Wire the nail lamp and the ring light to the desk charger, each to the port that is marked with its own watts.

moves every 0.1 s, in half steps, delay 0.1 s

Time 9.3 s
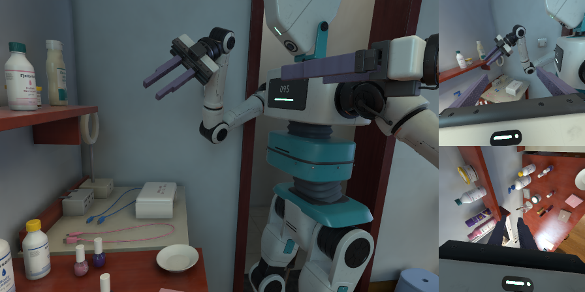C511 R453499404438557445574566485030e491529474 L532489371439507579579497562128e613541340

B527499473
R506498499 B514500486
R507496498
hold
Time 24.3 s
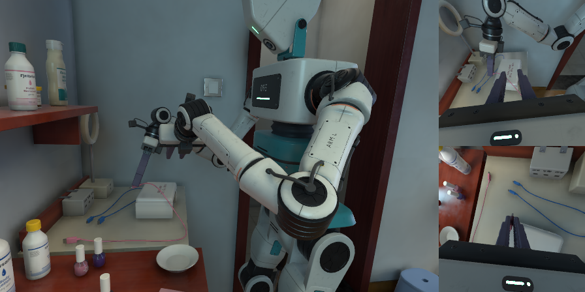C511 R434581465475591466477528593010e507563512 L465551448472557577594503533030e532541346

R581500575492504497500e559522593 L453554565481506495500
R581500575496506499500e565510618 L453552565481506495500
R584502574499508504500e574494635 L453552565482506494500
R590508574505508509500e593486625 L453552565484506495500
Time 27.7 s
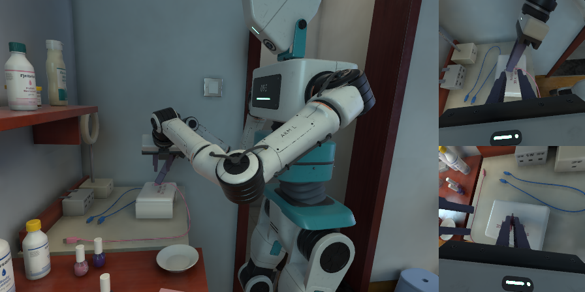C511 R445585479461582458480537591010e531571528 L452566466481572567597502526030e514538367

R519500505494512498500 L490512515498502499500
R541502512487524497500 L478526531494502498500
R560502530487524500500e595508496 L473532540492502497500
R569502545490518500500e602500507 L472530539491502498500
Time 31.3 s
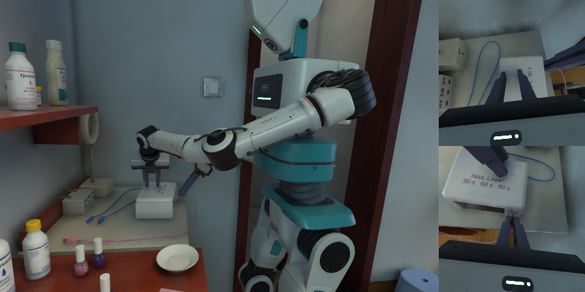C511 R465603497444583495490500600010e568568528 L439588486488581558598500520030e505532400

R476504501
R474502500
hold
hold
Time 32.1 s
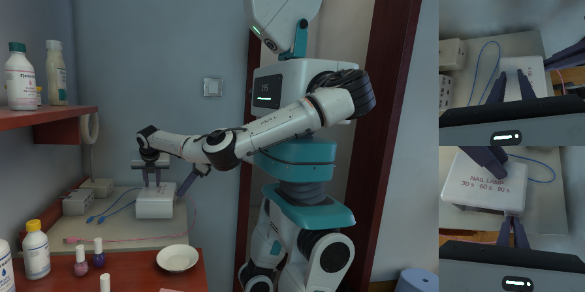C511 R463603497444583495491500600010e568568527 L439588486488581558598500520030e504532400

hold
R497502500
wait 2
R499502502
R499502502500500500510
R499502502500500500507
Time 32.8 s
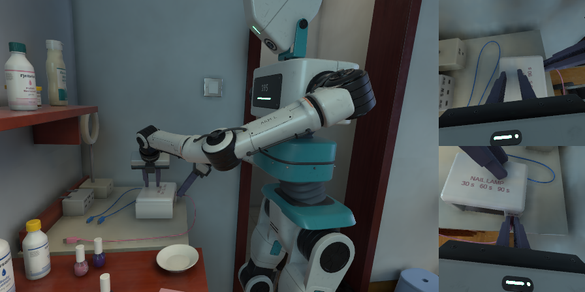C511 R463603497444582495491500600010e568568527 L439588486488581558598500520030e504532400

hold
hold
R500498503500500497500 L505524491
R507488508501500493500 L515504468
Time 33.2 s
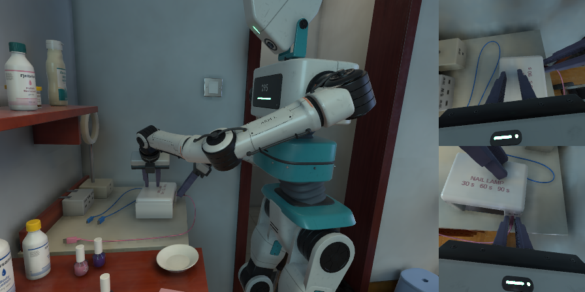C511 R464603498444583495491500600017e568568528 L439588486488581558598500520030e505532399

R510476510499500492505 L529484441
R508466509495498491500 L541464420
R505460507490496490500 L547452418
R499456504485492490500 L549452416
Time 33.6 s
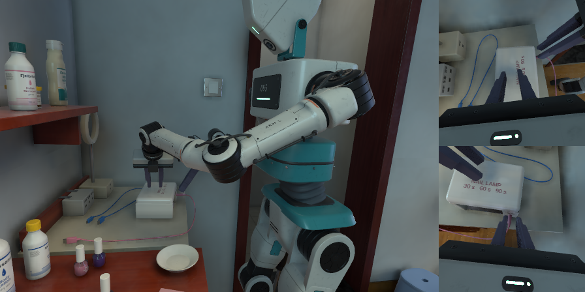C511 R465596499450586490489505599022e563569529 L446582471488582556598501520030e507535380

R491452495481490492500 L550454417
R483452479480488497500 L552456416
R476456466480488502500 L552456416
R470462464483488505500 L549458419
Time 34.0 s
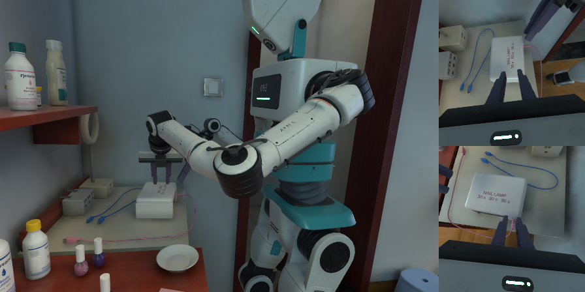C511 R462585495453584473481520596022e553571530 L457572453488582556598501520030e514534361

R466468465486490504500 L544462428
R461478469491490505500 L537468440e534494451
R466486475494492508500 L528476456
R482494488 L516488477
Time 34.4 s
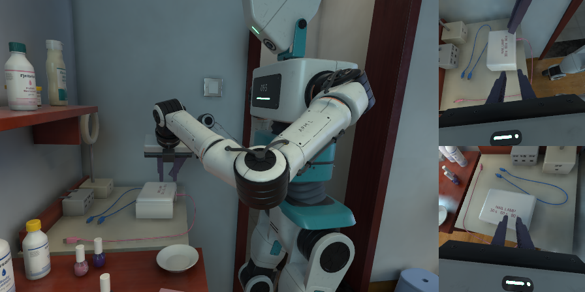C511 R454580489452580464473526593022e544572528 L464565440488582557598500520030e522532349

hold
hold
hold
hold
hold
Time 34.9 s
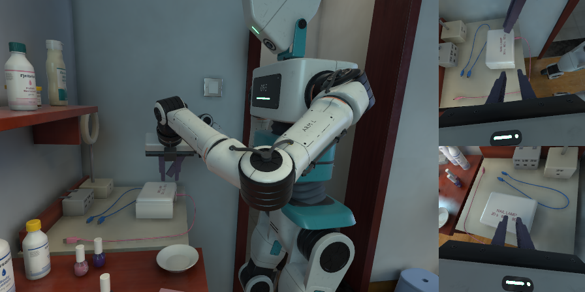C511 R454580488452580463473526593022e544572528 L465565439489582557598500520030e522532349

R502500497
hold
hold
hold
B500500503
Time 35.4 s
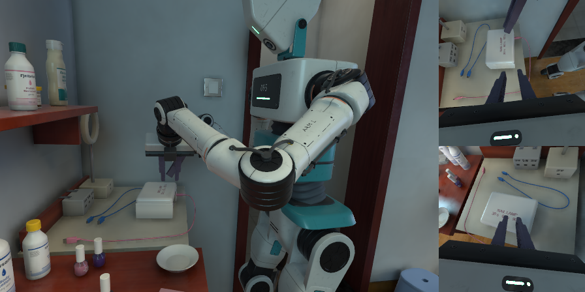C511 R454580488452580463473526593022e545572528 L465565439489582557598500520030e522532349

B500500514
B500500530
R500500497 L500500497 B500500547
B500500559
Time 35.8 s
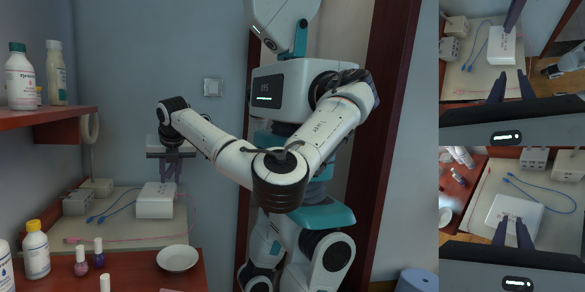C511 R452580478455580459465526590022e539572525 L467565430484582555596500528030e531532345

L500500497 B500500565
B500500564
B500500559
R500500500 B500500548
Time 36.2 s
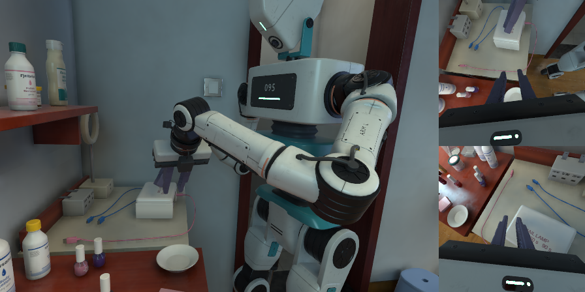C511 R450580455463580452448526582022e526572518 L474565410474582551589500546030e553532339

B500500533
B500500515
R500500503 L499500504
hold
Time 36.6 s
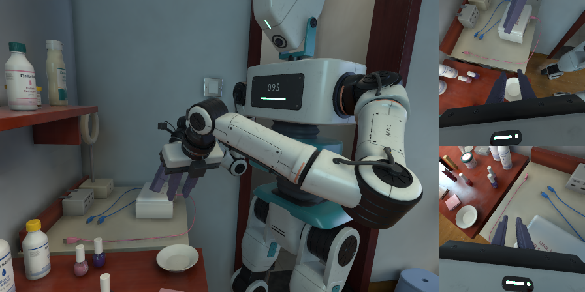C511 R450580447467580450443526578022e522572515 L477565405471582550586500551030e560532338

R499500502 L500500500
hold
hold
hold
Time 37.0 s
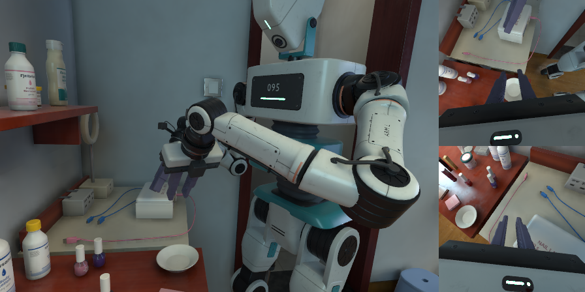C511 R450580448466580450444526578022e522572515 L476565405471582550586500551030e560532338

R464510500505488507493
R429518500510474516500
R409524502517464521500
R408524501519460525500
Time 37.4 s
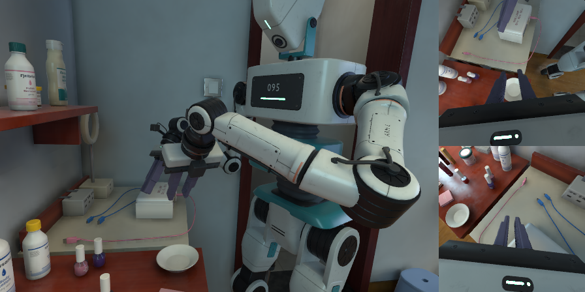C511 R437583448467580450429514569015e511569518 L476565405471582550586500551030e560532338

R409522502517458526500
R412522502517458526500
R412524502517458526500e435470505
R412524502517458526500e438470497
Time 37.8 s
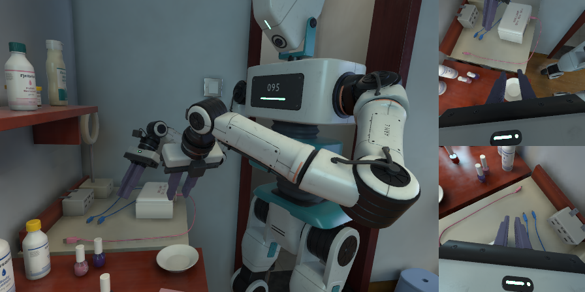C511 R420588448468581451412494547015e499564522 L476565405471582550586500551030e560532338

R412526502519460525500
R416528502517462524500
R433530503512470520500
R455530502509480515500
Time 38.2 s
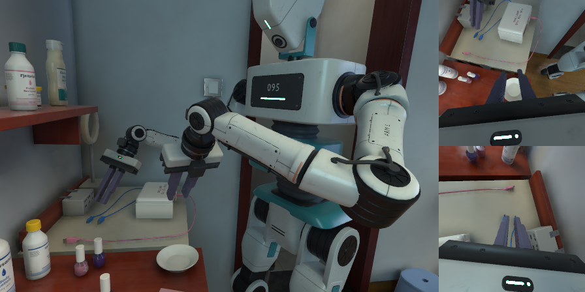C511 R401594448469582451405473516015e484556520 L476565405471582549586500551030e560532338

R477520500505490509500
R493508499
R500502500500500500500
R500500500
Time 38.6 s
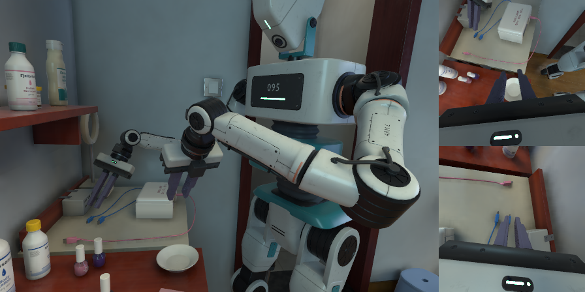C511 R398597449468581452406469510015e483556519 L476565405471582550586500551030e560532338

hold
R501502498
R502516494
R503532490
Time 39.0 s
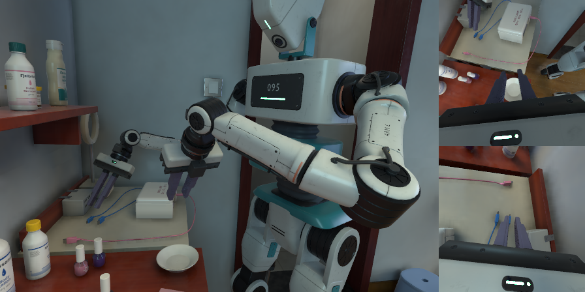C511 R398598448468582452405469511015e483556519 L476565405471582550586500551030e560532338

R502536491
R501532493
R501530493
R499526494
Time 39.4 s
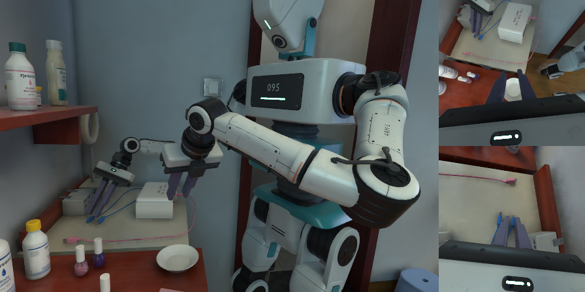C511 R398605446468582452405469511015e484557517 L476565405471582550586500551030e560532338

R494516498
R493514499
R492514501
R492514501501498496496
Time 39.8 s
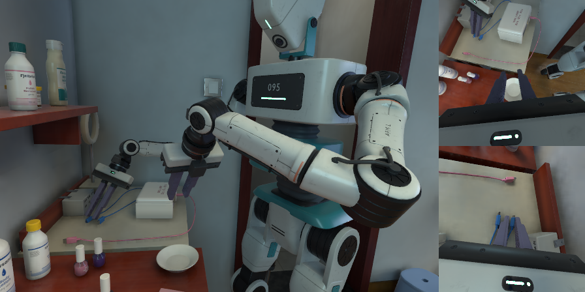C511 R396606446467581452406468511016e483557516 L477565405471582550586500551030e560532338

R496514502499498482500
R498510503498500468500
R495502503496500463500
R496500502496500466500
